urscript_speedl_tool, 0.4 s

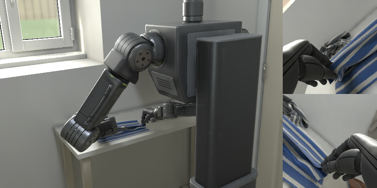R -5 582 1444, -35 86 37, -52 -51 69, 0, tips 13 39 105, 19 44 106, 3 42 106, -11 38 102, -23 39 91. L -207 582 1320, -21 86 46, 35 51 -79, 0, tips 11 -38 105, 19 -43 106, 2 -40 106, -10 -38 102, -24 -40 92. Base. Camera 1420, -1 29 96, 100 3 0

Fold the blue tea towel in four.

speedl(in_tool([0.000, -0.046, 0.002, 0.24, -0.11, 0.01]), a=5) # right
rq_move(255) # right
set_thumb([0.000, 0.000, 0.000]) # right
set_index([0.000, 0.000, 0.000]) # right
set_middle([0.000, 0.000, 0.000]) # right
set_ring([0.000, 0.000, 0.000]) # right
set_little([0.000, 0.000, 0.000]) # right
speedl(in_tool([0.006, 0.042, 0.003, -0.23, 0.01, 0.02]), a=5) # left
rq_move(255) # left
set_thumb([0.000, 0.000, 0.000]) # left
set_index([0.000, 0.000, 0.000]) # left
set_middle([0.000, 0.000, 0.000]) # left
set_ring([0.000, 0.000, 0.000]) # left
set_little([0.000, 0.000, 0.000]) # left
set_base([0.000, 0.000, 0.000])
